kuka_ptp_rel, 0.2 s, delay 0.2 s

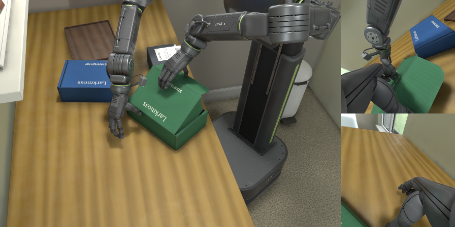R joints 96 16 -126 62 118 -33 31, 642 -37 59, -26 28 -92, 95 23 -20, 81, tips 13 -11 103, 18 89 104, 3 89 105, -11 90 102, -23 88 86. L joints 118 13 -119 117 67 -59 99, 452 -35 150, -4 2 -100, -97 24 4, 81, tips 13 6 104, 18 -89 104, 3 -89 105, -11 -90 102, -24 -87 86. Torso joints 710. Base. Camera 1058 618 958, -45 -50 -74, -75 66 1

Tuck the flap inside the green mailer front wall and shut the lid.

R: PTP_REL {A1 -0.06, A2 -0.50, A3 0.04, A4 -0.18, A5 -0.23, A6 0.00, A7 0.54}
L: PTP_REL {A1 -1.77, A2 0.30, A3 -1.38, A4 3.39, A5 -12.12, A6 -2.72, A7 7.17}
L: GRIP(72.4)
L: SET_thumb({thumb_x 0.0, thumb_y -1.0, thumb_z 1.0})
L: SET_index({index_x 0.0, index_y 1.0, index_z 0.0})
L: SET_middle({middle_x 0.0, middle_y 1.0, middle_z 0.0})
L: SET_ring({ring_x 0.0, ring_y 1.0, ring_z 0.0})
